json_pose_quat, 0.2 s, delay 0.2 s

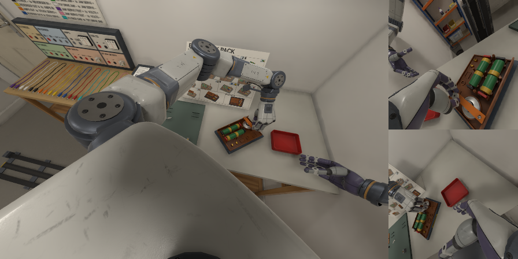R 489 -140 146, -35 84 -41, 79 4 -61, 96, tips 15 -12 123, 21 106 124, 4 106 125, -13 107 122, -28 104 102. L 550 91 69, 0 -1 -100, 70 71 0, 8, tips 16 -34 124, 23 -58 125, 6 -57 125, -10 -43 56, -22 -42 50. Base. Head 47 60. Camera 96 49 629, 33 36 -87, 74 -68 0
{"right": {"position": [0.489, -0.140, 0.146], "rotation": [0.531, -0.682, -0.488, -0.121], "gripper": 0.096, "thumb": [0.015, -0.012, 0.123], "index": [0.021, 0.106, 0.124], "middle": [0.004, 0.106, 0.125], "ring": [-0.013, 0.107, 0.122], "little": [-0.028, 0.104, 0.102]}, "left": {"position": [0.550, 0.091, 0.069], "rotation": [0.001, 0.380, 0.925, -0.003], "gripper": 0.008, "thumb": [0.016, -0.034, 0.124], "index": [0.023, -0.058, 0.125], "middle": [0.006, -0.057, 0.125], "ring": [-0.010, -0.043, 0.056], "little": [-0.022, -0.042, 0.050]}, "base": [0.000, 0.000, 0.000], "head": [0.826, 1.055]}

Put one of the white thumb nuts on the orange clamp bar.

{"right": {"rotation": [0.531, -0.682, -0.488, -0.122]}, "left": {"position": [0.549, 0.092, 0.069], "rotation": [0.000, 0.721, 0.693, 0.002], "gripper": 0.000, "thumb": [0.017, -0.051, 0.118], "index": [0.022, -0.049, 0.122], "middle": [0.006, -0.050, 0.121]}}
